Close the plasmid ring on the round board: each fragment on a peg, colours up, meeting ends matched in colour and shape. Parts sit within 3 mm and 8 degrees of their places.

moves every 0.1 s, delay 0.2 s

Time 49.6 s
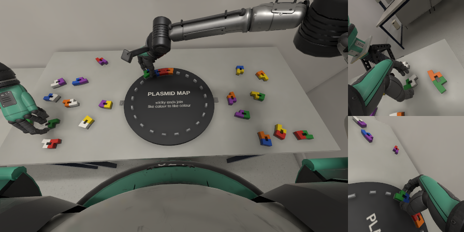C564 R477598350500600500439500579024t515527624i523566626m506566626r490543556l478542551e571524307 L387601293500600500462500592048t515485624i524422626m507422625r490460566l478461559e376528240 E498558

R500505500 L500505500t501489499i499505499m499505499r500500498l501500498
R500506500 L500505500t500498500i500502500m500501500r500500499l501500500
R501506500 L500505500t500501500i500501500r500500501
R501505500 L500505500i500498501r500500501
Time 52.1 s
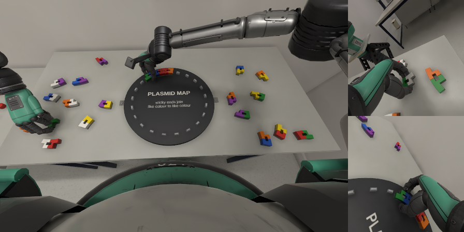C564 R478603351501600500439500579040t515519624i524575626m506575625r490541560l478540554e570527307 L387605293500600500462500592025t515473624i524433625m506433625r490460563l479461557e376528241 E498558

Rr500500502l500499504 Lr500500497l500500498
Rr500500502l500500502
Lr500499497l500499498
R500497499t500497501i500502500m500502500 L500497500
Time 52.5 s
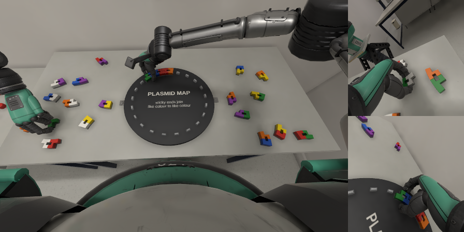C564 R478603351501600500439500579041t515519624i524575626m506575625r490540565l478539559e570527307 L387605293500600500462500592025t515473624i523434626m507434625r490460559l479460554e376528241 E498558

R500488499i500503500m500503500 L500488500
R503477500500501501500t500497500 L502478501r500499499l500499499
R513472500500505501500 L511473506500498500500
R527474500500511500500 L522473512500495500500
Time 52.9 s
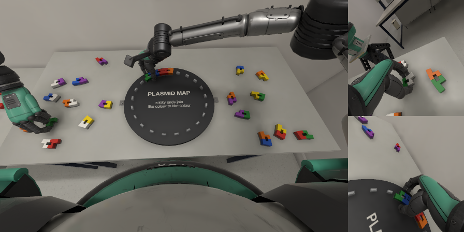C564 R478599350500600500439500580046t514516625i524577626m506577626r490540566l478539559e571525307 L388600293500600500462500592025t515473624i523434626m507434625r490459557l479459552e376528240 E498558

R546479501500519500500e534484490 L538476523500492501500r499499499l500499499
R563485503500526500500e540485486 L551479531500490501500
R572492503499530500500e542491483 L559487535499489500500
R574498503499531500500e541497481 L560495536500489499500e515490543
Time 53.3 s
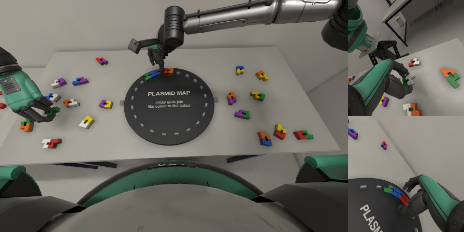C563 R495590351500600501461499592047t514516624i524578626m506578626r490540566l478539559e584519303 L402591302499600500453499588025t515473624i523434626m507434625r490458556l478458551e378525247 E498558

R573500502499531500500e539501479 L560500536500488499500
R573500503500532499500e535499478 L559500537501488500500
R573501502499532499500e531501478 L560501536501488500500
R573500502499531499500e529502477 L560500536501488500500
